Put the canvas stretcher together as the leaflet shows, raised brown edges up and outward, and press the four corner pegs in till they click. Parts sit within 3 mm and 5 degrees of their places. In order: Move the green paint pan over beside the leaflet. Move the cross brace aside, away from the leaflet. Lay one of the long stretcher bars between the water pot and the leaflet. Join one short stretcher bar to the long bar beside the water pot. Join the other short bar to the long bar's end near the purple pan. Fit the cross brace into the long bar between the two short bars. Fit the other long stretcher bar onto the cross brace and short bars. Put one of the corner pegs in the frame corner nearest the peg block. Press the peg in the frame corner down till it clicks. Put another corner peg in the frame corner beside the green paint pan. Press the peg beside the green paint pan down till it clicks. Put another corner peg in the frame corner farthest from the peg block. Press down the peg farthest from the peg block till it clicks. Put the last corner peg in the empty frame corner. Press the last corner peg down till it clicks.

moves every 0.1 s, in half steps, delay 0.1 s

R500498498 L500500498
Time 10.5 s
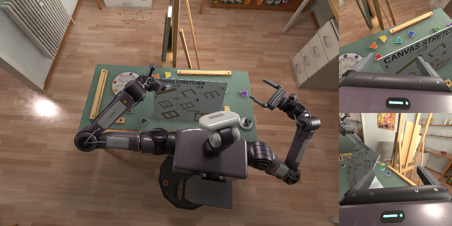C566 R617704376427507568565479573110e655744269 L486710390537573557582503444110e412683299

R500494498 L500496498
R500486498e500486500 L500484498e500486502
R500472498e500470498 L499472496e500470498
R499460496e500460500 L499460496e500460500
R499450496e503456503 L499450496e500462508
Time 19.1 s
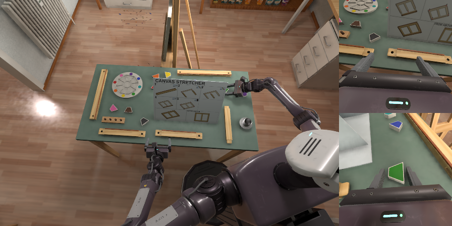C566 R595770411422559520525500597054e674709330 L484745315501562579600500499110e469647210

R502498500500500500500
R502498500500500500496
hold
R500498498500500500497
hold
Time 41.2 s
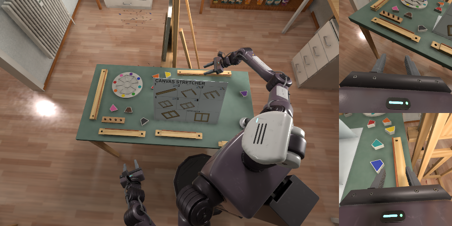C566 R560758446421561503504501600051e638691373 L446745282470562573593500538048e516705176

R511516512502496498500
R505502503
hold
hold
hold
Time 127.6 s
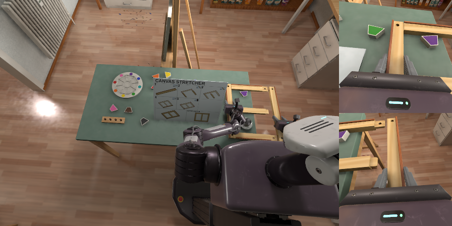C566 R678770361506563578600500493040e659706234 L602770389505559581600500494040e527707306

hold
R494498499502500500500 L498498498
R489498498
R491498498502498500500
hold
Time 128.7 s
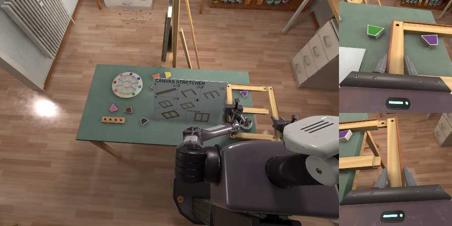C566 R675770361505562578600500493040e657706234 L602770389506559581600500493040e526707306

R474498502
R470498502e502500502
R469496500e511496502
R473496500e508496500
R477498499e502500502
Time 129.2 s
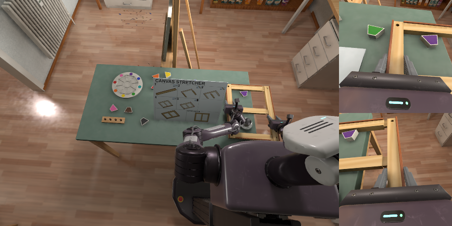C566 R668770362505562578600500493040e657706234 L602770389506559581600500493040e526707306

R482496500
R487496499
hold
hold
hold
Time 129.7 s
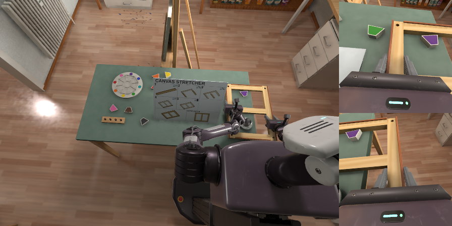C566 R665770362506562578600500493040e656706234 L602770389506559581600500493040e526707306

R497498497
hold
hold
R493498497
hold
hold
hold
R493498497500498500512
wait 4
R502498498
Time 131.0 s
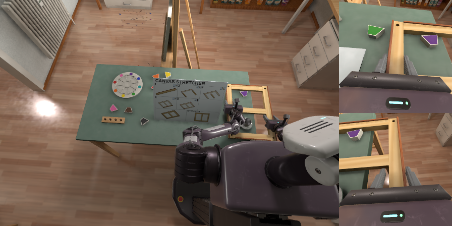C566 R664770362506562578600500493052e656706233 L602770389506559581600500493040e526707306

R502486498
R499462496
R490448494500492500500
R481448486500480500500
R475462479500472500500e532474487
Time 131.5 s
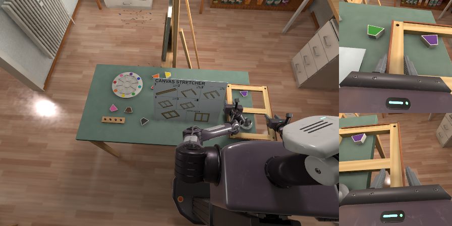C566 R664764361504562578600500496052e659704231 L602770389506559581600500493040e526707306

R470482476500466500500e531476493
R466492475500464500500
R468496474500464500500
R467498472498462500500
R469498472498462500500
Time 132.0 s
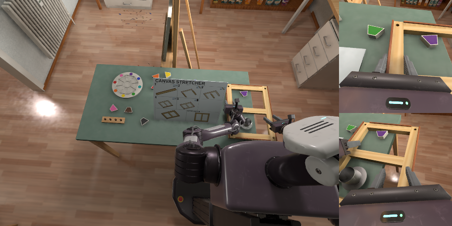C566 R656759355480562575596499526052e668697229 L602770389506559581600500493040e526707306

R469496472500464500500
R467498470500464500500
R467500470500464500500e529484520
R469500472500464500500e528486525
R469498470500464500500e529484529
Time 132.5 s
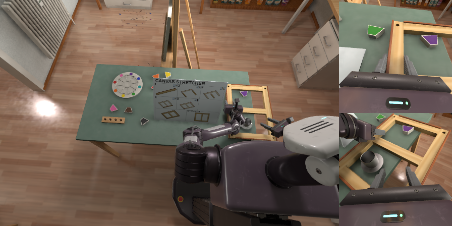C566 R648759348455563563581500558052e678690232 L602770389506559581600500493040e526707306

R471498469500464500500e529482533
R471502469498462498500e528484535
R471502469500462498500
R473502469500464500500
R472502467498464500500
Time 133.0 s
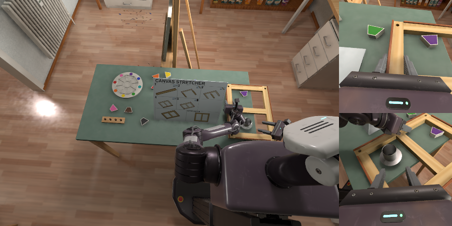C566 R640759340436564543556499583052e685686240 L602770389506559581600500493040e526707306

R472502467500464498500
R472502467500464498500
R473502469500464500500e514492546
R473502471500466500500e525474558
R478504474500470500500e530458561
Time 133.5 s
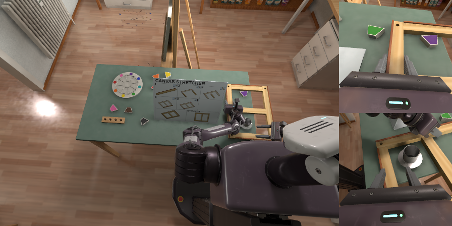C566 R633760332426564519525500597052e690683251 L602770389506559581600500493040e526707306

R485502479500478500500e524460552
R492500483500486498500e513474532
Re503492516
hold
R497500497
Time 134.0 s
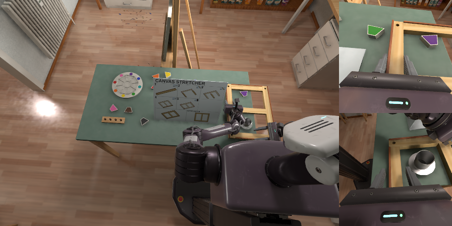C566 R629761327424565505507500600052e695674261 L602770389506559581600500493040e526707306

hold
R496510499e498504511
R491530498500500502500e497508523
R491540498e496508529
R493536497e497502525
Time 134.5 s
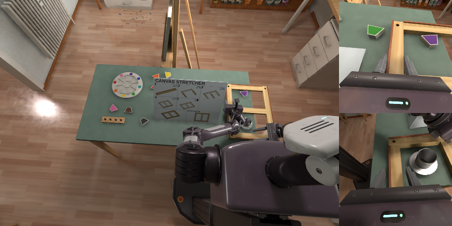C566 R629764327423564505507500600052e695675263 L602770389506559581600500493040e526707306

R498524498e496506519
R498510498e498504509
hold
hold
R497498497500500500460
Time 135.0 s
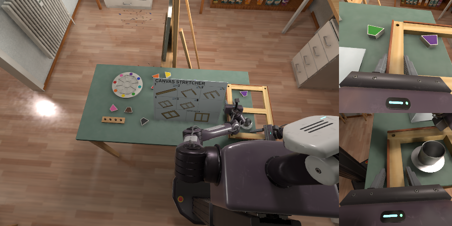C566 R628770327423564505507500600052e695675267 L602770389506559581600500493040e526707306

R497498497500500500460
R498498498500500500460
hold
hold
R500498498500500498460
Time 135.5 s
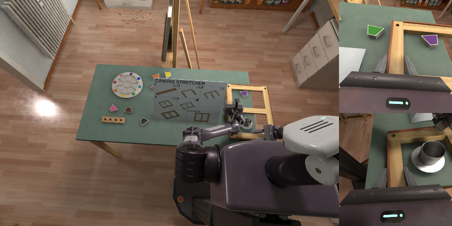C566 R628770327423564505507500600040e695675267 L602770389506559581600500493040e526707306

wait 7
R498498498
R496500499
hold
hold
R497498497500500500513 L498498498500500498512
hold
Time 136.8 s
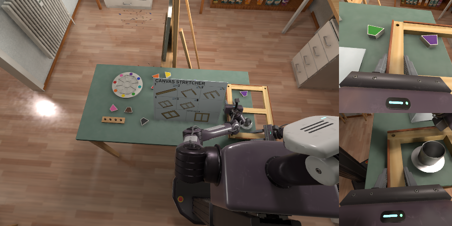C566 R628770327423564505507500600040e695675267 L602770389506559581600500493040e526707306

hold
R498500498
hold
hold
R498492498 L498494498
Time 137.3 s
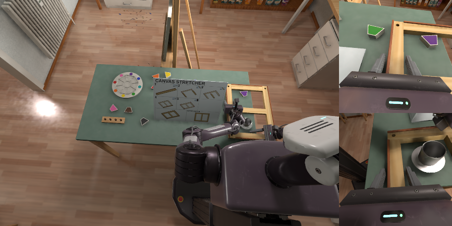C566 R628771327423564505507500600053e695675267 L602770389506559581600499493052e526707306

R498470498 L497470497
R502450500500504500500 L497444497502502500474
R509442504500514500500 L500418490502506502500
R517446511500526500500 L502402481502512502500e458492515
R524460515500534500500 L505392476504518499500
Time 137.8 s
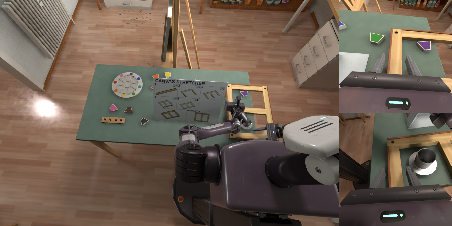C566 R629762328424564509512500599053e698668264 L602759388508558581600500491052e520706309

R528472516500538502500 L506392472504522499500
R529478518502538502500 L506392470504524499500
R529480520502538502500 L503390469504524499500
R529482518500538502500 L495394466504522499500e456496497
R530482516500538500500 L478400464503520497500
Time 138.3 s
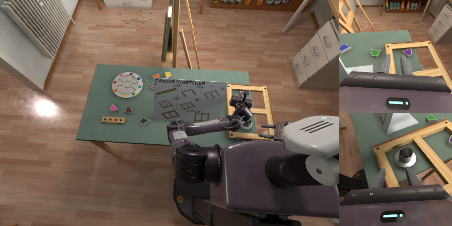C566 R637754333431563535545500589053e702652259 L604730381525556579596500470026e506703313

R530482516502538500500 L447424462502514498500e431494482
R530482516502538502500 L419452464502506500500e412484480
R530482516502538502500 L400484470502496500500e408480471
R530484518502538500500 L391510476500490500500e410476464
R532486516502538500500 L389524479498488500500e412470460
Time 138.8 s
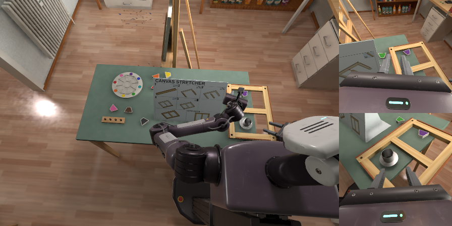C566 R646749338447562557574500568053e702643260 L587712372532554578592500462026e485700307

R534486515502538500500 L391530478498486500500e417466455
R532486514502538500500 L391530480500486500500e422462449
R529486512500534500500 L389528481500486500500
R524490509500528500500 L389528479498486500500
R518492508502520500500 L389528479498486500500e434442441
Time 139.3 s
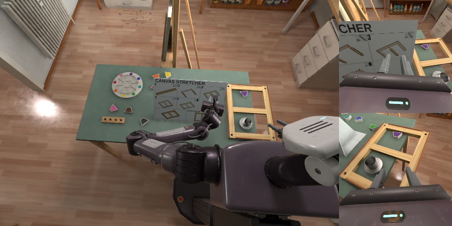C566 R655746342470562573593500538053e702639260 L557720367523555580596500473026e461689294

R507496503502512500500 L391528480500486500500e441434445
L391528480500488500500e449424454
R500498498500500500500 L391528480498488502500e453414463
L391528478498486500500
L391528480498486500500
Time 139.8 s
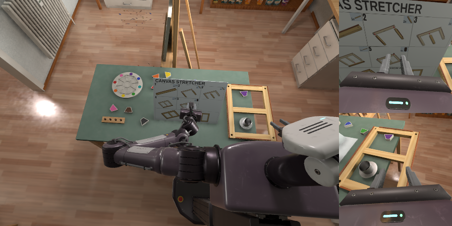C566 R657745343478561576596500528053e702640260 L527728361513556582599500485026e445668280

L391528480498486500500
L391526478498486500500
L391528478500486500500
L391528480500488500500
L390528483498488500500
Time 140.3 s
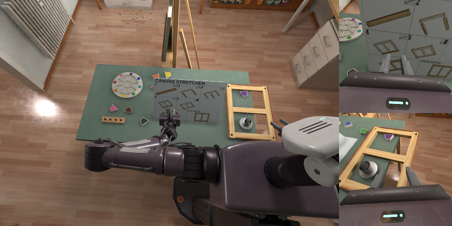C566 R657745344478561576596500528053e702640260 L497736356502557582600499498026e440648275

L390528485498488500500
L393528486498488500500
L392528491498490500500
L390528493498492500500
L391528497496492501500
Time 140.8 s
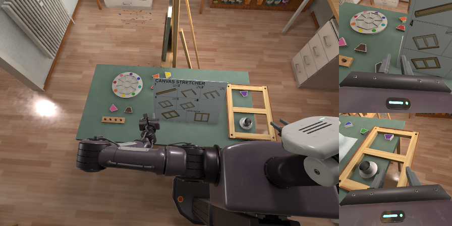C566 R657745344478561576596500528053e702640260 L467744353494559581600499508026e440637274

L392530501496492501500
L394530502498492500500
L394530502498494500500
L396528502496494501500
L402526503496494499500
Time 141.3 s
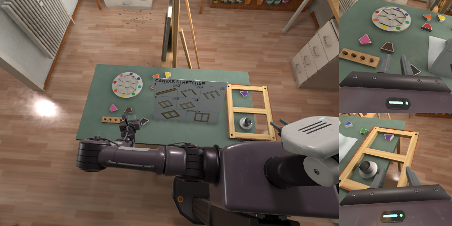C566 R657745344478561576596500528053e702640260 L437752354489561579599500515026e440639274

L423520502498494498500
L445512500
L473506498
hold
L502498498
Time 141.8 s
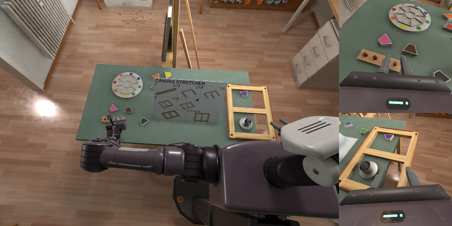C566 R657745344478561576596500528053e702640260 L418758355486562577598499518026e440645274

hold
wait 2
R502500500
L504500499
hold
R502500498
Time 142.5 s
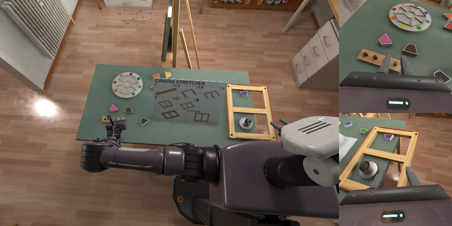C566 R657745344478561576596500528053e702640260 L418758355486562577598499518026e440645274

hold
hold
L502518500
L500536500500500502500
L500540500
L500530500
